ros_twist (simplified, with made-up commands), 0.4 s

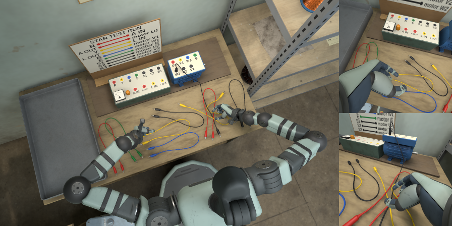R 417 -202 884, -4 65 -76, 99 -5 -10, 17, tips 12 19 104, 12 60 105, 5 37 62, -9 34 55. L 425 149 1012, -7 -76 -65, -57 -51 65, 17, tips 12 -19 105, 13 -60 105, 6 -37 63, -9 -34 56. Base. Camera 180 129 2268, 23 -7 -97, -32 -95 0

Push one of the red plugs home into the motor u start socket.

right_twist: {linear: {x: -0.029, y: 0.035, z: -0.004}, angular: {x: 0.09, y: -0.03, z: 0.69}}
right_gripper: {position: 0.017}
right_thumb: {thumb_x: 0.000, thumb_y: 0.000, thumb_z: 0.000}
right_index: {index_x: 0.000, index_y: 0.000, index_z: 0.000}
right_middle: {middle_x: 0.000, middle_y: 0.000, middle_z: 0.000}
right_ring: {ring_x: 0.000, ring_y: 0.000, ring_z: 0.000}
left_twist: {linear: {x: 0.000, y: 0.000, z: 0.000}, angular: {x: 0.00, y: 0.00, z: 0.00}}
left_gripper: {position: 0.017}
left_thumb: {thumb_x: 0.000, thumb_y: 0.000, thumb_z: 0.000}
left_index: {index_x: 0.000, index_y: 0.000, index_z: 0.000}
left_middle: {middle_x: 0.000, middle_y: 0.000, middle_z: 0.000}
left_ring: {ring_x: 0.000, ring_y: 0.000, ring_z: 0.000}
cmd_vel: {linear: {x: 0.000, y: 0.000}, angular: {z: 0.000}}
